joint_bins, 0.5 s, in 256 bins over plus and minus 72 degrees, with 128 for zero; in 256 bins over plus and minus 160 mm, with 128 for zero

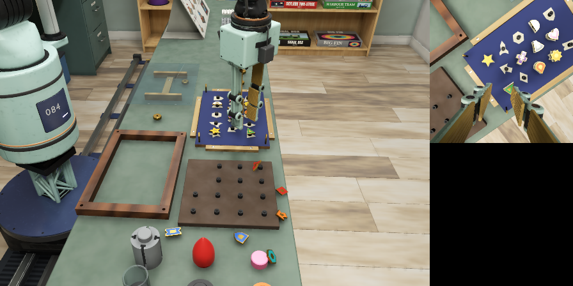R joints -1 40 100 1 41 22, 818 20 83, -1 1 -100, 38 93 1, 45. Torso joints 16. Base. Camera 1082 -745 589, -33 73 -60, 91 42 0

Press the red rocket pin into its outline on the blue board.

139 136 110 128 138 58 65 128 128 128 128
